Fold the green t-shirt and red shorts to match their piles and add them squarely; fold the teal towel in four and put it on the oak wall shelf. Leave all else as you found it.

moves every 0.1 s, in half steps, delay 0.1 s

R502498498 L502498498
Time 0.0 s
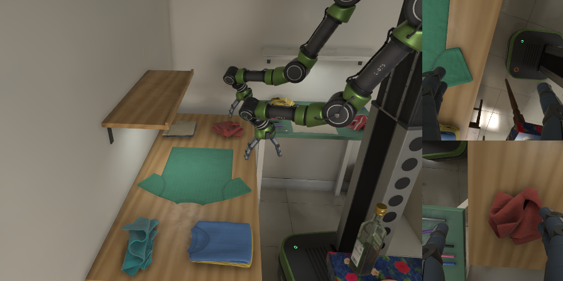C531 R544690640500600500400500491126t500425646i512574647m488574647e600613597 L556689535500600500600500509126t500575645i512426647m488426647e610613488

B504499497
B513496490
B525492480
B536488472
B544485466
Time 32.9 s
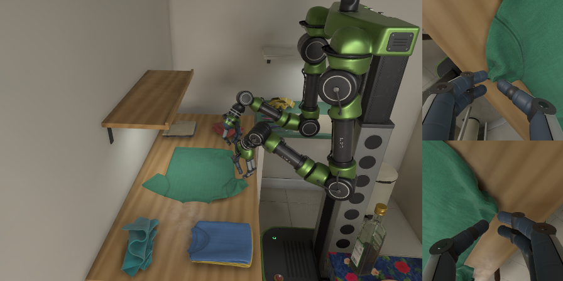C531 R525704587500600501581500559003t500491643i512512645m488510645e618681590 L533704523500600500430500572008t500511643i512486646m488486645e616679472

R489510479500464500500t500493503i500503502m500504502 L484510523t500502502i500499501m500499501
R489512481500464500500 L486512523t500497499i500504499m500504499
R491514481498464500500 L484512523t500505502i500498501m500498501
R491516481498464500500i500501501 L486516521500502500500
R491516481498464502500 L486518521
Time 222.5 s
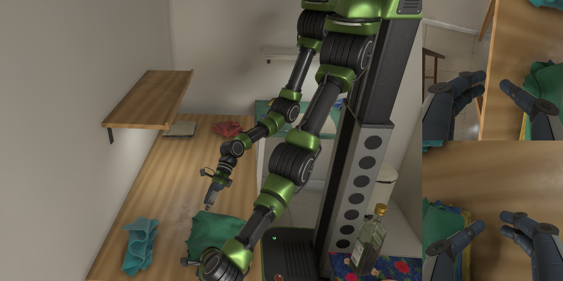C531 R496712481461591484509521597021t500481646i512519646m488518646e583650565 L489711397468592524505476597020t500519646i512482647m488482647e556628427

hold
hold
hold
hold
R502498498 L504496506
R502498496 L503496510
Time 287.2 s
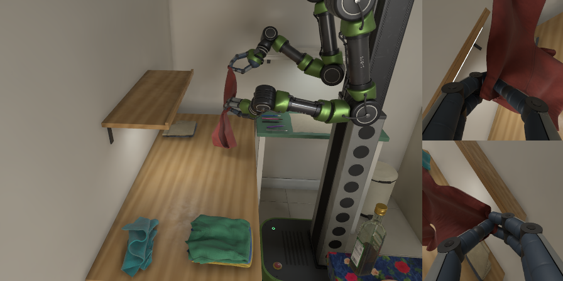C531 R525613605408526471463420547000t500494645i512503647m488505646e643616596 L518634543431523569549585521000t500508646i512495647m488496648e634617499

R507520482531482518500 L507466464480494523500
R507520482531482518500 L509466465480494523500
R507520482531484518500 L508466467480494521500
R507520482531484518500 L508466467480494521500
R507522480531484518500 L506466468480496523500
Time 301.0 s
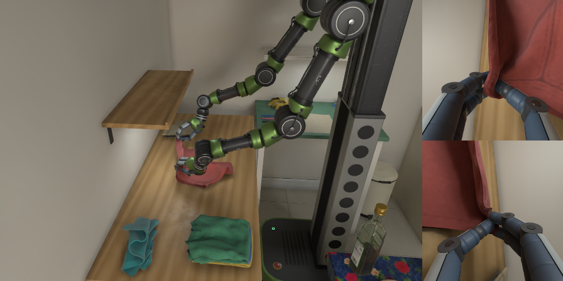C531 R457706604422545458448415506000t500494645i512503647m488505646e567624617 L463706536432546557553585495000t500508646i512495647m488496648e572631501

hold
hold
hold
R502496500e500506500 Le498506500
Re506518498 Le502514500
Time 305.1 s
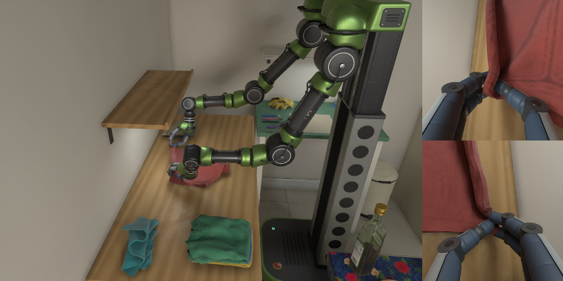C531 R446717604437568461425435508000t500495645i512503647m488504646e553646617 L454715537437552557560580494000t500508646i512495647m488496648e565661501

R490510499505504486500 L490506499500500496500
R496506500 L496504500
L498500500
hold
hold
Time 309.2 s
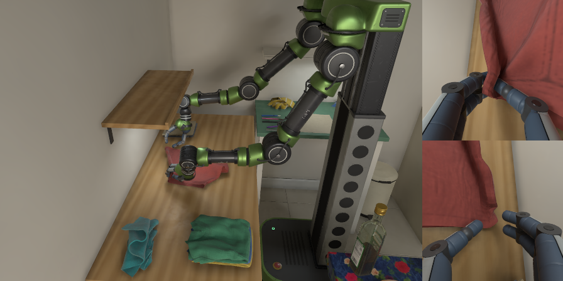C531 R446712606440572464422439508028t500477645i512522647m488522647e550644617 L453716537437553557561579494000t500508646i512495647m488496648e563659502

R540454527488520493500
R548462524487526489500
R555470522483530487500
R559474520483532487500
R561478518483532487500
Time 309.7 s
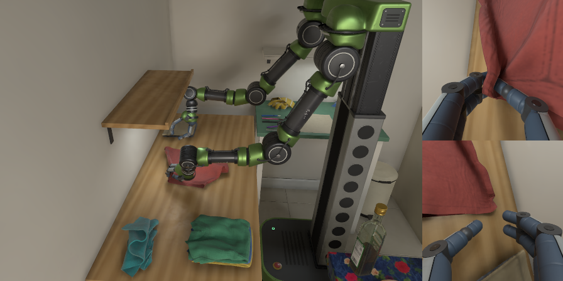C531 R455705612440573468420446528029t500477645i512523647m488522647e560652619 L453716537437553557561579494000t500508646i512495647m488496648e563659502

R563480515483532487500
R565482513483532487500 L502498500
R565484511483532487500
R566484509483532487500
R564486505483532487500
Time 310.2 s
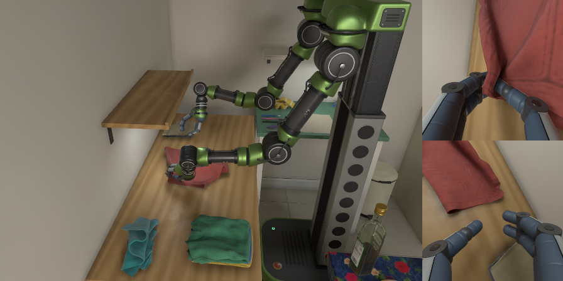C531 R469701615440575473426460554029t500477645i512523647m488522647e573659619 L453716537437553557561579494000t500508646i512495647m488496648e562659502

R562486502483532487500
R558486500483532487500
R552486498483534487500
R550488496483534489500
R549488493483534489500
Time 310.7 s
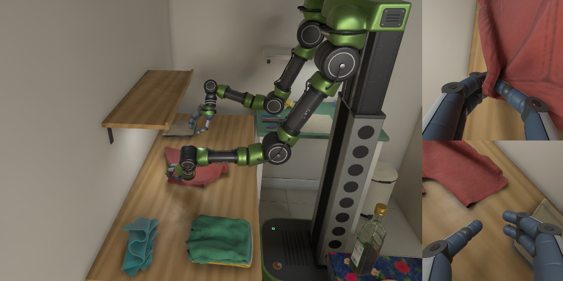C531 R481699615441578479439474574029t500477645i512523647m488522647e584664617 L453716537437553557561579494000t500508646i512495647m488496648e562659502

R549488493483534491500
R547486493483534491500
R547488493481532491500
R545488491481532491500
R545488491483532491500
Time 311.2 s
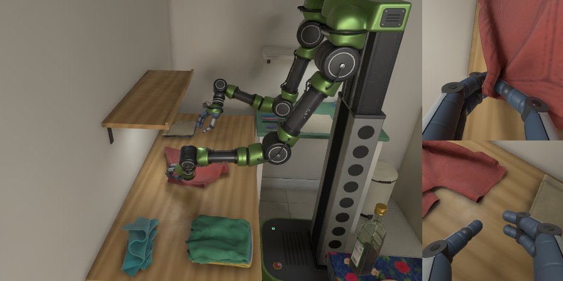C531 R490696613442579482457488589029t500477645i512523647m488522647e595667615 L453716537437553557561579494000t500508646i512495647m488496648e562659502

R543488491483534491500
R543488489483534491500
R543490489483534489500
R543490487483534489500
R541490487483534489500
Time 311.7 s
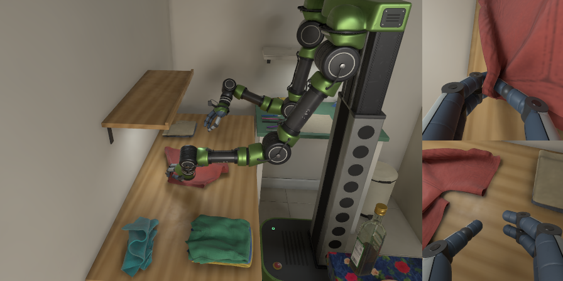C531 R498694611444582487480502598029t500477645i512523647m488522647e606668612 L453716537437553557561579494000t500508646i512495647m488496648e562659502

R539490485483534491500
R539490485483534491500
R539492483483534491500
R537492481483534491500
R535492480483534491500
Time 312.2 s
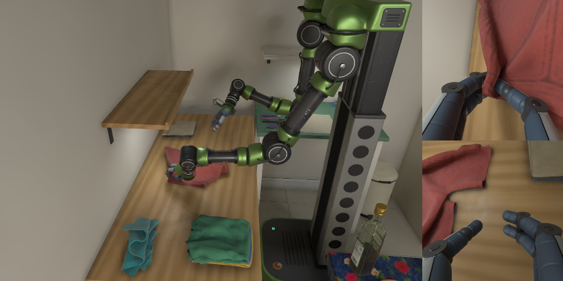C531 R506693608447584490505515599029t500477645i512523647m488522647e616668608 L453716537437553557561579494000t500508646i512495647m488496648e562659502

R534492478483534491500
R534494478483532491500
R532496474483532491500
R530496474483532491500
R526496476486528493500
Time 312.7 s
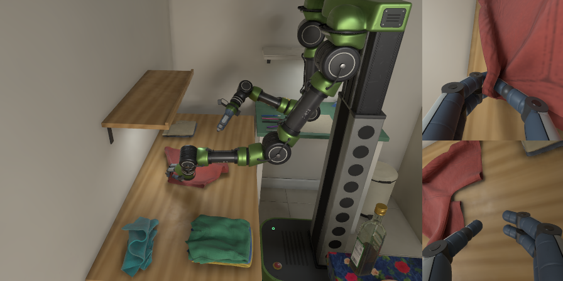C531 R512692603451587491526525593029t500477645i512523647m488522647e626667606 L453716537437553557561579494000t500508646i512495647m488496648e562659502

R519496481488522495500
R513498489
R506500494496506498500
hold
R502498500
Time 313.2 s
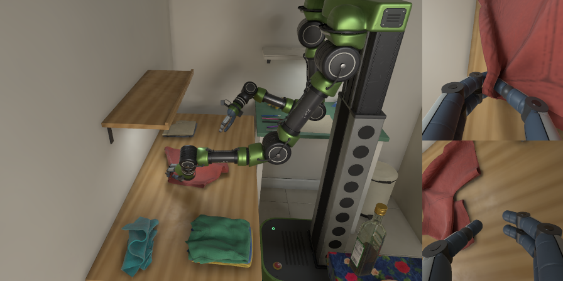C531 R514692601452587491536529589029t500477645i512523647m488522647e630667606 L453716537437553557561579494000t500508646i512495647m488496648e562659502

R502498500
hold
R500500494
R499504484502498498500
R496510470504496496500
R493516459506492494500
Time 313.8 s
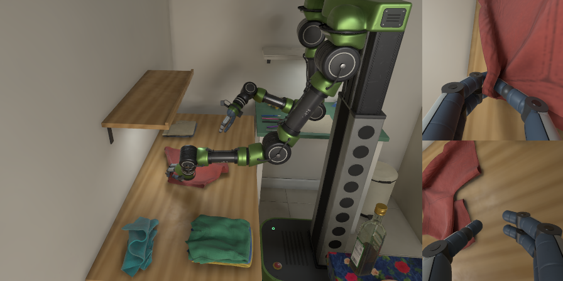C531 R514692599453588492536527589029t500477645i512523647m488522647e630667607 L453716537437553557561579494000t500508646i512495647m488496648e562659502

R491520451506492494500
R489524451507490492500
R489526451505490492500
R491528453505490492500
R491528453505490492500
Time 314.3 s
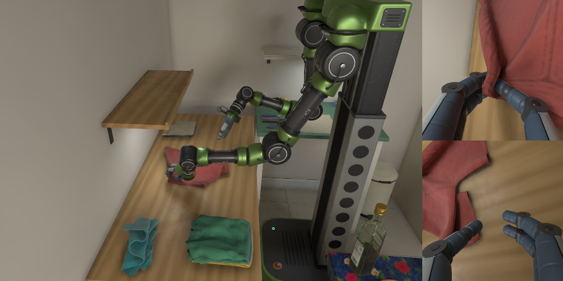C531 R511698588459591493531521593029t500477645i512523647m488522647e625668609 L453716537437553557561579494000t500508646i512495647m488496648e562659502

R491530455506492494500
R491530459506492494500
R493534461506492494500
R493534463505490492500
R493536463505492490500
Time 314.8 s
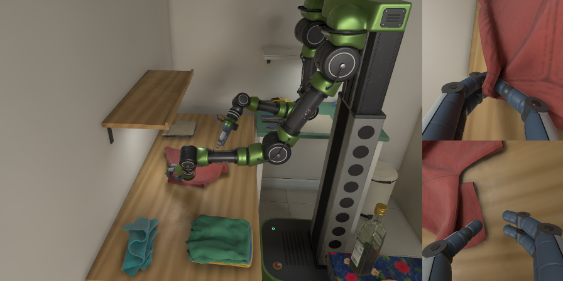C531 R509705580464593495526515595029t500477645i512523647m488522647e620668610 L453716537437553557561579494000t500508646i512495647m488496648e562659502

R490536467505492490500
R492540469503494488500
R492542471503494488500
R492546473501496488500
R494542477501496490500
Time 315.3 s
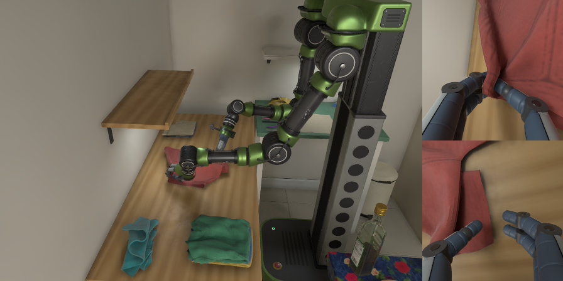C531 R507714574472596496523511597029t500477645i512523647m488522647e613668609 L453716537437553557561579494000t500508646i512495647m488496648e562659502

R495536482501498492500
R499524488500498494500
hold
hold
R502500500
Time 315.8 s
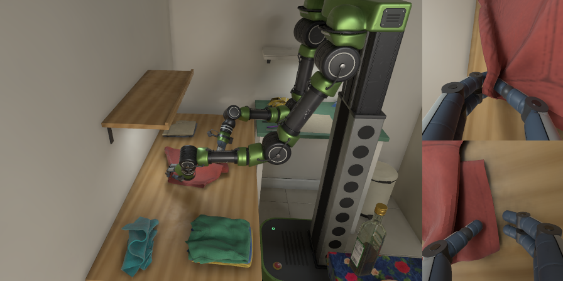C531 R507718572475597495522510597029t500477645i512523647m488522647e609668609 L453716537437553557561579494000t500508646i512495647m488496648e562659502

hold
hold
hold
hold
R500500500
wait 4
R502500502
R502502502
R502504500
R502506500
R502506500
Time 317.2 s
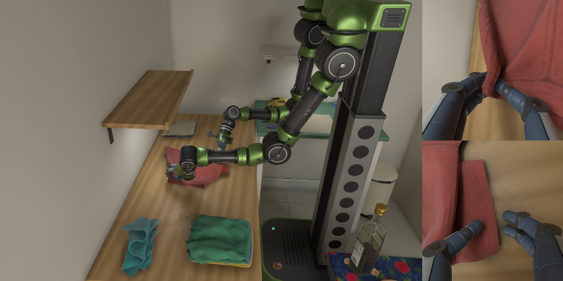C531 R507719572475597495522510597029t500477645i512523647m488522647e609668609 L453716537437553557561579494000t500508646i512495647m488496648e562659502

R502506500
R502506500
hold
R502504500
Rm500501501
hold
R502502500
Rm500502501
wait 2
Rt500505500i500495500m500497501
R500502498m500496501
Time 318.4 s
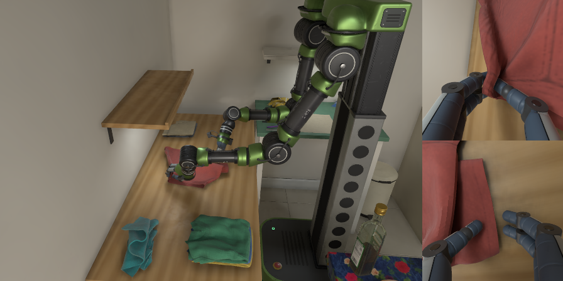C531 R507720572475597496522510597027t500477645i512522647m488522646e609668609 L453716537437553557561579494000t500508646i512495647m488496648e562659502

R500502496t500505500i500495500
Rt500505500i500495500m500495500
Rt500505500i500495500m500495500
R502502496t500505500i500495500m500495500
R502502496t500505500i500494500m500496500
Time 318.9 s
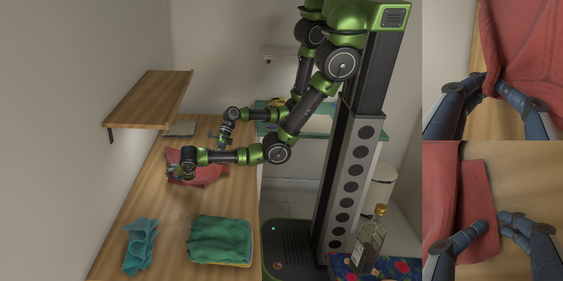C531 R506720571475597496522510597012t500485645i512514647m488515646e609668609 L453716537437553557561579494000t500508646i512495647m488496648e562659502

R502502494t500505500i500494500m500496500
Rt500505500i500494500m500496500
R500502496t500505500i500494500m500496501
R500504496t500505500i500494500m500496501
R500502496t500505500i500494500m500496501
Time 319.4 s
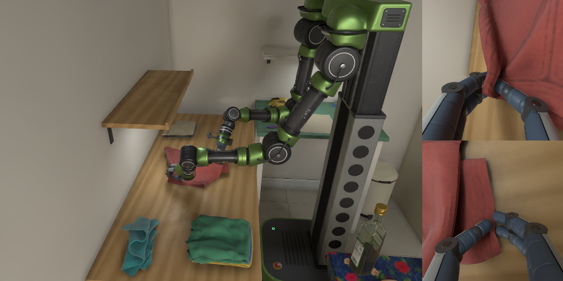C531 R506720571475597496522510597000t500492646i512507647m488510646e609668609 L453716537437553557561579494000t500508646i512495647m488496648e562659502

R500504496t500505500i500494499m500495500
Rt500505500m500495500
Ri500496499m500495500
R502502498m500495500
Rm500495500
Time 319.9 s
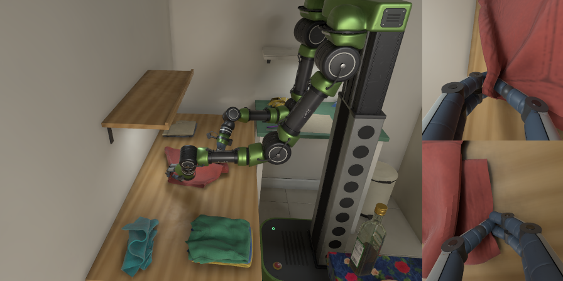C531 R506720570475597496522510597000t500495647i512504648m488505647e608668608 L453716537437553557561579494000t500508646i512495647m488496648e562659502

Rt500508496i500494497m500496498
Rt500517491i500487493m500489494
Rt500524485i500480489m500483490
Rt500525484i500479488m500481490
hold
Rt500522486
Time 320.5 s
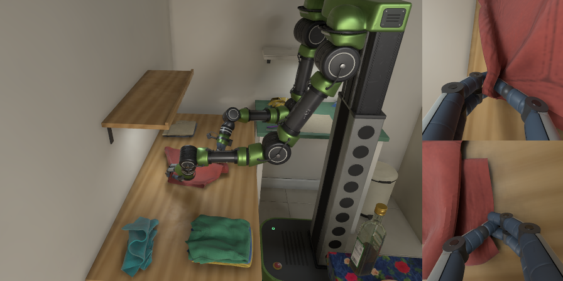C531 R506720570475597495522510597000t500500644i512501646m488502645e608668609 L453716537437553557561579494000t500508646i512495647m488496648e562659502

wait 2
R502492500500500498500
R500486498502500494500
R498482498503500488500t500519488i500483491m500485493
R496482496503502484500t500514493i500487494m500490496
R495488488501504480500t500510495i500491496m500493497
R491496481501504480500
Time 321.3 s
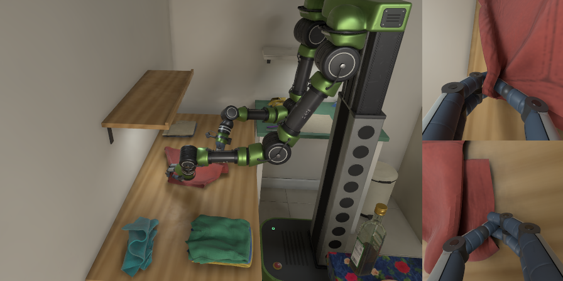C531 R506718570483599497524507597000t500499645i512502647m488503646e604668607 L453716537437553557561579494000t500508646i512495647m488496648e562659502

R491502479501504482500i500490495
R495506484501504486500
R499510490
R500510494
R502508498
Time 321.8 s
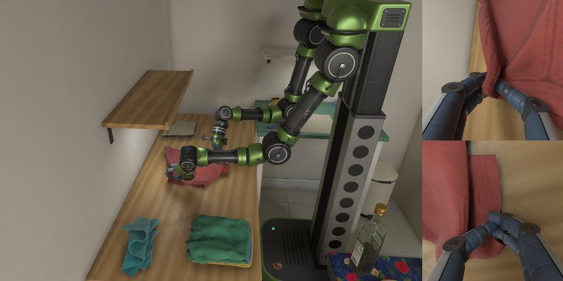C531 R505719566492600498527504596000t500499645i512502647m488503646e598667606 L452716537437553557561579494000t500508646i512495647m488496648e562659502

R502504500
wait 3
R502500500
R502502500
hold
hold
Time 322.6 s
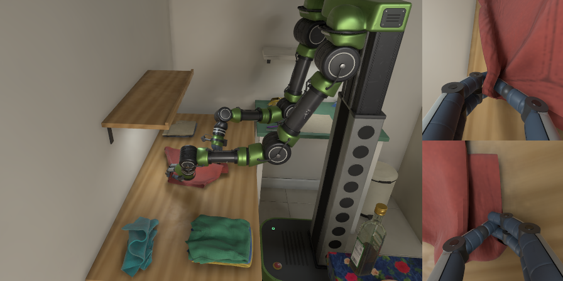C531 R505720566492600498527504596000t500499645i512502647m488503646e598667606 L453716537437553557561579494000t500508646i512495647m488496648e562659502

Rt500512494i500489495m500491496
R502502500t500514492i500487493m500490495
Rt500516491i500485493m500488494
Rt500519489i500483491m500486493
Rt500520487i500482490m500485492
Rt500522486i500481489m500483491
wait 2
R504500502
R506502506
R507502511
R511502515
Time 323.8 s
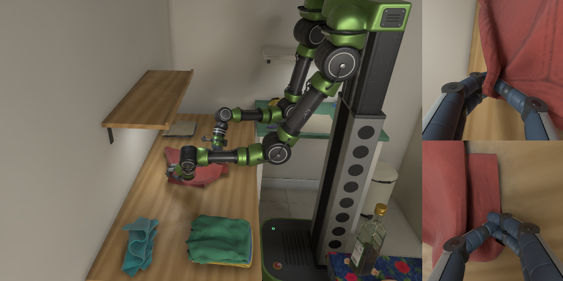C531 R505720567492600498527504596000t500500644i512501646m488502645e598667606 L453716537437553557561579494000t500508646i512495647m488496648e562659502

R513500519
R515502521
R515502521
R515502521
R515502521
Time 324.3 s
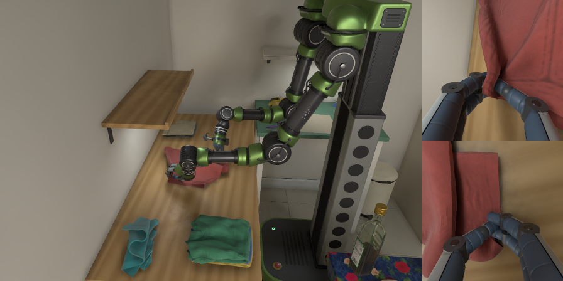C531 R508720571492600498527505596000t500500644i512501646m488502645e601668607 L453716537437553557561579494000t500508646i512495647m488496648e562659502

R515502521
R513502521
R513502521
R514502523
R514502523
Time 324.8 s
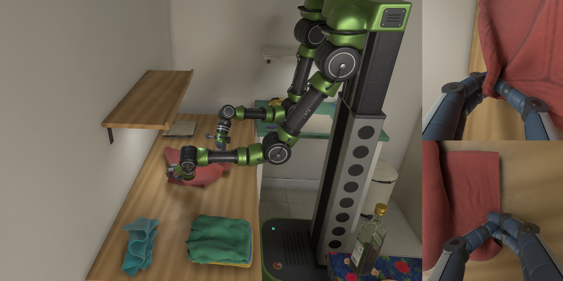C531 R510720574492600497527505596000t500500644i512501646m488501645e604668608 L453716537437553557561579494000t500508646i512495647m488496648e562659502

R514502523
R515502521
R515502521
R515502521
R515502521
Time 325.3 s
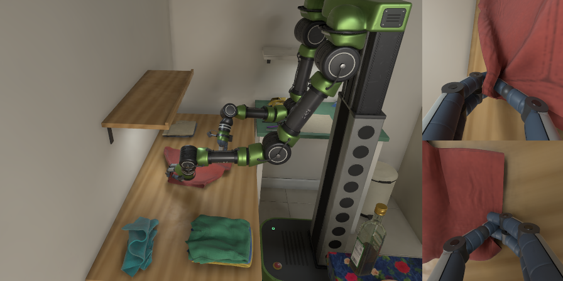C531 R512720579492600498527505596000t500500644i512501646m488501645e607668609 L453716537437553557561579494000t500508646i512495647m488496648e562659502

R515502521
R513502519
R511502515
R509502511
hold
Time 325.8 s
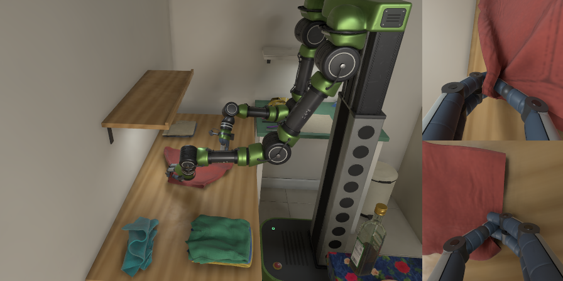C531 R514720582492600498527505596000t500500644i512501646m488501645e609668609 L453716537437553557561579494000t500508646i512495647m488496648e562659502

R504502504
hold
hold
R502486502
R502470502
R502452502500496504500
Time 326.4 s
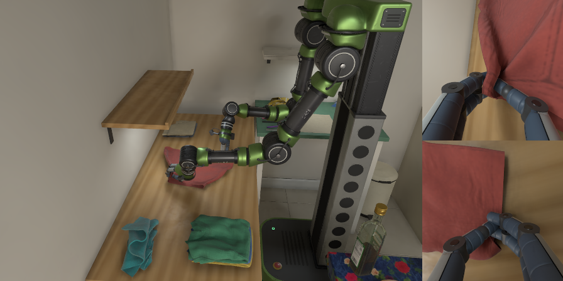C531 R514718582492600498527504596000t500500644i512501646m488502645e610668609 L453716537437553557561579494000t500508646i512495647m488496648e562659502

R500442502501490510500t500516490i500485492m500488494
R498438506501484518500t500511495i500490495m500493497
R493438510502480524500t500512494i500489495m500492496
R485440517502478526500t500514492i500487494m500490495
R478442523502476528500t500517490i500485492m500488494
